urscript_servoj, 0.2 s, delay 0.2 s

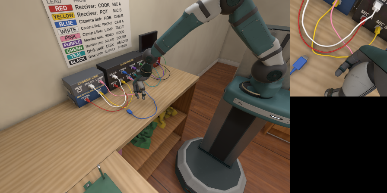R joints 60 38 98 29 39, 367 -464 60, 21 40 -89, -5 -91 -41, 20, tips 15 23 125, 16 70 125, 6 44 74. Torso joints 650. Base. Camera 801 -35 540, -58 -53 -62, -67 74 0
servoj([1.0464, 0.6556, 1.7180, 0.4992, 0.6766])
rq_move(203)
set_thumb([0.015, 0.023, 0.125])
set_index([0.016, 0.070, 0.125])
set_middle([0.006, 0.044, 0.074])
set_torso([0.650])
set_base([0.000, 0.000, 0.0000])

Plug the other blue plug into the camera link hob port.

servoj([0.9710, 0.6354, 1.7890, 0.2307, 0.1231])
rq_move(204)
set_thumb([0.016, 0.022, 0.124])
set_index([0.016, 0.071, 0.125])
set_base([0.000, 0.000, -0.0002])
